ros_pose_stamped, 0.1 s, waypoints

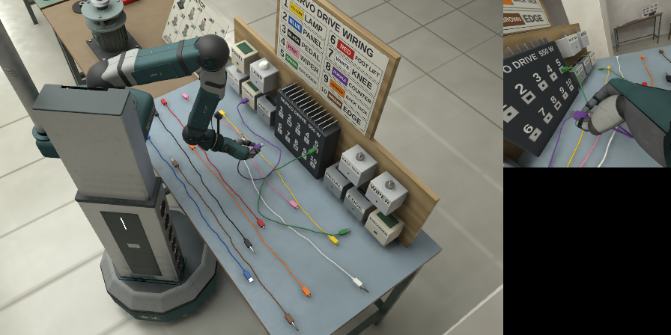R 121 -440 911, 61 -59 -53, -73 -68 -8, 5, tips 15 33 124, 16 60 125, 7 45 64. Base. Camera -888 -523 2158, 59 6 -80, 10 -100 0
pose: {position: {x: 0.1214, y: -0.4403, z: 0.9111}, orientation: {x: 0.794, y: -0.365, z: 0.458, w: 0.160}}
gripper: {position: 0.0045}
thumb: {thumb_x: 0.0154, thumb_y: 0.0329, thumb_z: 0.1241}
index: {index_x: 0.0156, index_y: 0.0601, index_z: 0.1253}
middle: {middle_x: 0.0067, middle_y: 0.0447, middle_z: 0.0637}
base: {forward: 0.0000, left: 0.0000, turn_left: 0.000}

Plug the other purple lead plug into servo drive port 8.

pose: {position: {x: 0.1176, y: -0.4671, z: 0.8954}, orientation: {x: 0.798, y: -0.359, z: 0.459, w: 0.156}}
gripper: {position: 0.0000}
thumb: {thumb_x: 0.0162, thumb_y: 0.0394, thumb_z: 0.1221}
index: {index_x: 0.0166, index_y: 0.0533, index_z: 0.1234}
middle: {middle_x: 0.0067, middle_y: 0.0447, middle_z: 0.0638}
base: {forward: 0.0006, left: 0.0000, turn_left: -0.001}
